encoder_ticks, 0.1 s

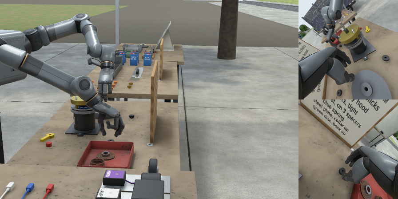R joints 95 41 -112 74 90 -26 35, 743 -95 51, 0 0 -100, 91 42 0, 32, tips 17 22 124, 26 71 125, 6 71 125, -13 41 66. L joints 94 81 -99 116 113 -35 -21, 553 163 110, 0 0 -100, -47 89 0, 33, tips 17 -22 123, 26 -72 124, 6 -71 125, -13 -40 67. Torso joints 542. Base. Camera 1490 -1343 591, -40 87 -27, 91 42 1
3125,2516,774,2886,3074,1754,2443,32,17,22,124,26,71,125,6,71,125,-13,41,66,3113,2967,924,3368,3332,1651,1814,33,17,-22,123,26,-72,124,6,-71,125,-13,-40,67,542,0,0,2048

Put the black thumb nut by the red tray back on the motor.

3100,2500,767,2869,3049,1775,2459,32,17,22,124,26,72,125,6,71,125,-13,41,66,3113,2968,924,3369,3332,1651,1814,33,17,-22,123,26,-72,125,6,-71,124,-13,-40,67,542,0,0,2048
